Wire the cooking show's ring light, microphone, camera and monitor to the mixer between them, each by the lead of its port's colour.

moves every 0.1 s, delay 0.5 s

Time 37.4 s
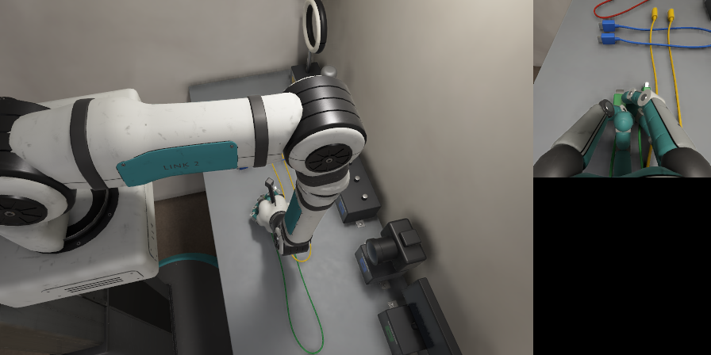C559 R499727367477567571572560466018t500516625i512496646m507513648r513484593l478493647e514583322

Rm483487485
hold
Rm483489486l517508490
hold
hold
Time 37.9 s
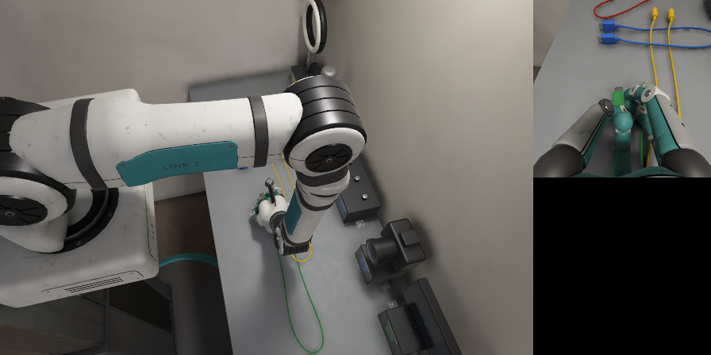C559 R499727367477567571572560466015t500515625i518494647m509504645r513484592l482491646e514583322

Rt500503496i495503500m506509501l495504500
Rl492505500
Rt500503497m507508500l491506499
Rm508508499l494502499
Rl496500501
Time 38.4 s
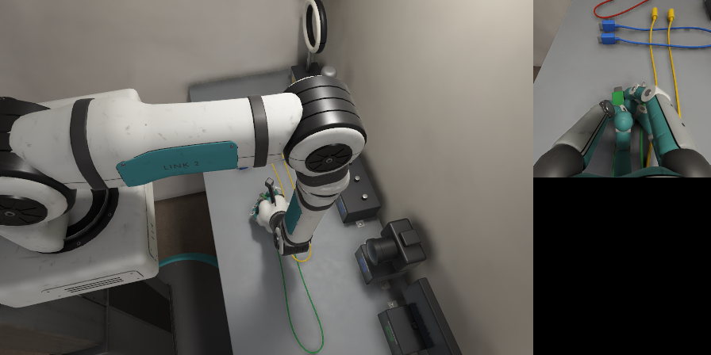C559 R499727367477567571572560466015t500516624i518493647m509503644r513484593l481491647e514583322

Rm503504500l499498503
Rm500501501l504496503
Rm499500500l509495501
Rl509496501
Rm498501501l503500500
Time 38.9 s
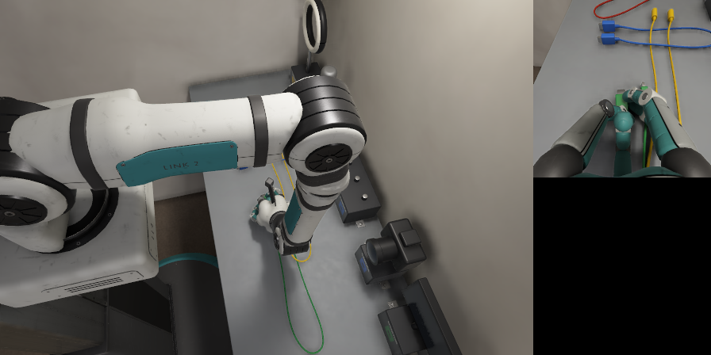C559 R499727367477567571572560466021t500516625i514496647m516512644r513484593l476496645e514583322

Rm497502502l498502499
Rm496502503l496503499
Ri504498500m490494500l506505499
Rm488488494l518508490
Rm486483488l520508488
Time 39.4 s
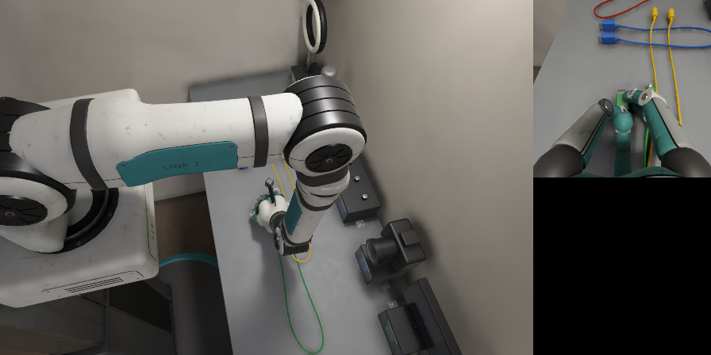C559 R499727367477567571572560466024t500515626i513496647m518515644r513484592l482490648e514583322

Rm487483487l520508487
Ri501500500m485485487l519510486
Rl518512486
hold
hold
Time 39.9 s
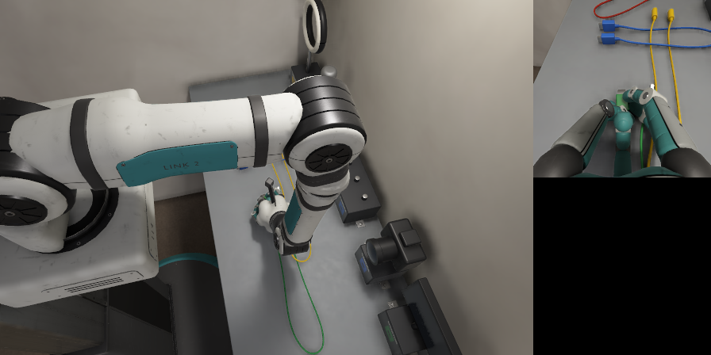C559 R499727367477567571572560466020t500516625i515495647m511514646r513484593l485494647e514583322

hold
hold
R499489499500504500500
R499477498500508500500
R501467495500512500500
R503464491500516500500
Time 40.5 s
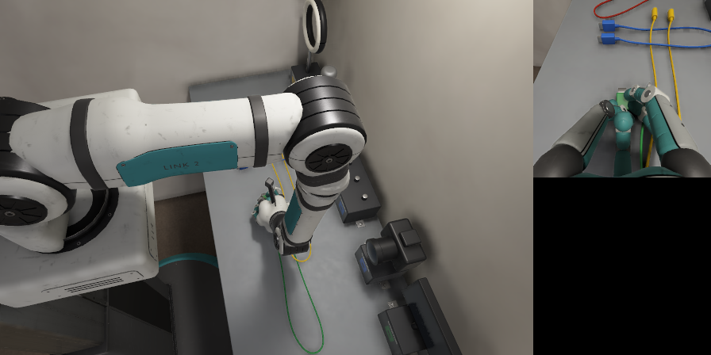C559 R499727367477567571572560466019t500516624i517494647m512511644r513484593l488493645e514583322

R509472480500518500500
R516484468501518500500
R522494459501518501500
R525499454500519501500
R525501453500519500500
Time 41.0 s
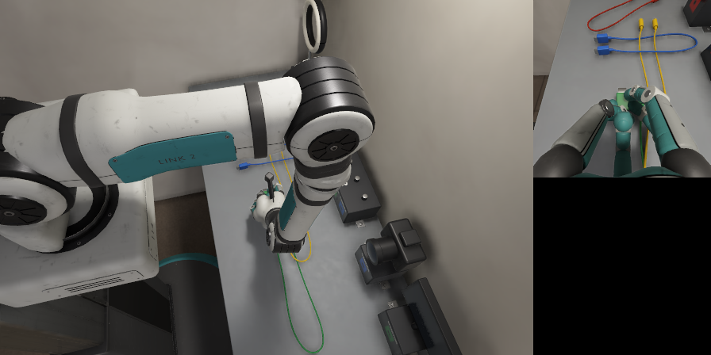C559 R500717365487567573567560456019t500516625i517494647m512511644r513484593l488493645e514575321

R525502454500519500500
R526502454500519500500
R526502454500519500500
R526501454500519500500
R525501454500519500500
